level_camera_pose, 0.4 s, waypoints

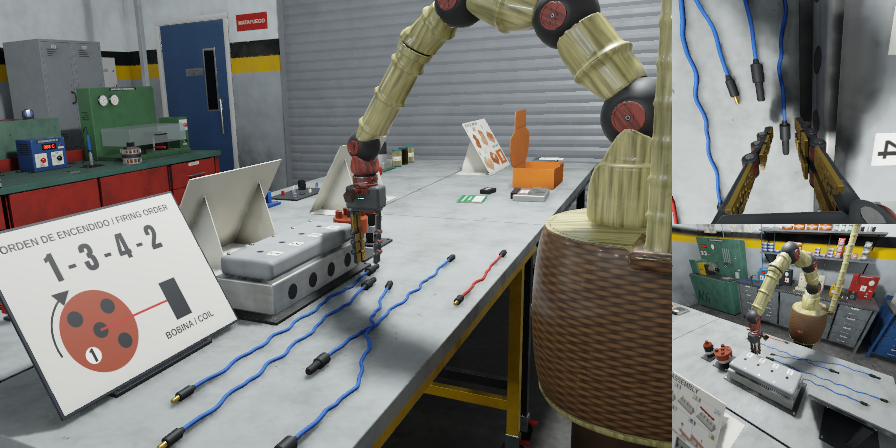R 64 423 1505, 1 100 -1, -88 1 47, 35. Base. Camera 480, -1 22 98, 100 4 0
R516606626501600499412501547035 B500500500

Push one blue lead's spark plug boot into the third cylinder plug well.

R516615627500600500412500547035
